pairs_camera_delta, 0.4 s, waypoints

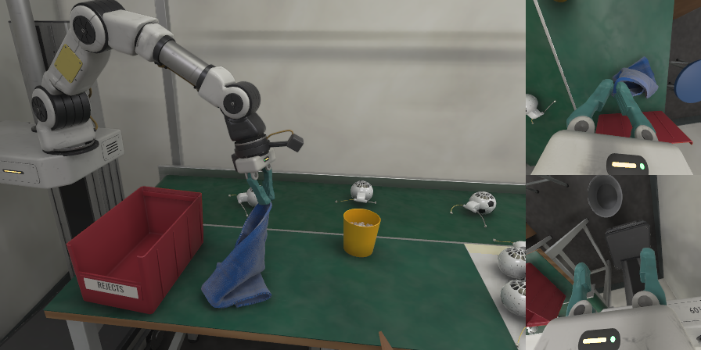R -678 56 645, 0 92 40, -97 -10 22, 72. L 6 43 712, 25 93 27, -51 36 -78, 2. Camera 490, 0 -92 -40

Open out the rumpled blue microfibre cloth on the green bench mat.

R: position x=+0 y=+0 z=+0 | L: position x=+84 y=+58 z=+115 rotation rx=+4.9 ry=+4.8 rz=+0.8 grip=-2
